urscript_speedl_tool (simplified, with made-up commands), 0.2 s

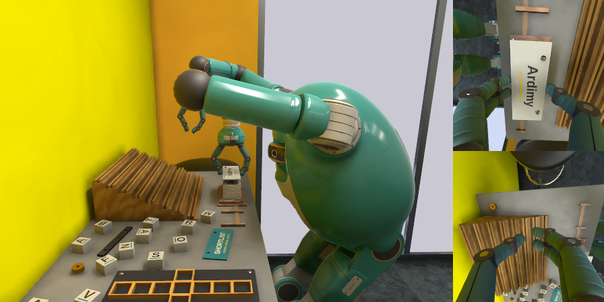R -139 212 1204, -17 99 0, 99 17 1, 11, tips 0 -15 145, 12 13 146, -12 14 146. L 14 323 1016, 0 100 -1, -100 0 -1, 54, tips 0 36 145, 12 -35 147, -12 -35 146. Base. Camera 414, 0 24 97, 100 1 0

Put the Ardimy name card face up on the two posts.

right: speedl(in_tool([0.000, 0.000, 0.000, 0.00, 0.00, 0.00]), a=5)
right: rq_move(232)
right: set_thumb([0.000, 0.000, 0.000])
right: set_index([0.000, 0.000, 0.000])
right: set_middle([0.000, 0.000, 0.000])
left: speedl(in_tool([0.000, -0.001, 0.023, 0.00, 0.00, 0.00]), a=5)
left: rq_move(150)
left: set_thumb([0.000, 0.000, 0.005])
left: set_index([0.000, 0.000, 0.000])
left: set_middle([0.000, 0.000, 0.000])
set_base([0.000, 0.000, 0.00])
